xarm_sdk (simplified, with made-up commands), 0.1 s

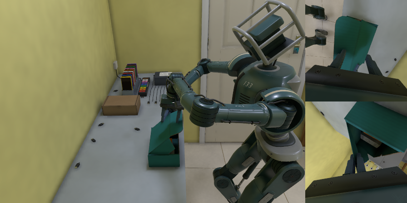R 488 -81 139, 40 82 -41, -70 -1 -71, 7. L 458 13 209, 17 -1 -98, 98 -3 17, 60. Base. Camera 460 1054 874, 6 -88 -48, -100 -3 -7
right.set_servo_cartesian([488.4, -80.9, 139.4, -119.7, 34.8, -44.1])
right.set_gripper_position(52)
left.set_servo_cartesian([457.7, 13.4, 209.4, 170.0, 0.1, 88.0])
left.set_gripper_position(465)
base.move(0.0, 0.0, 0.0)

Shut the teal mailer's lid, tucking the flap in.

right.set_servo_cartesian([490.1, -80.7, 139.9, -119.7, 35.5, -44.4])
right.set_gripper_position(36)
left.set_servo_cartesian([456.7, 13.5, 175.4, 169.8, 0.5, 88.0])
left.set_gripper_position(441)
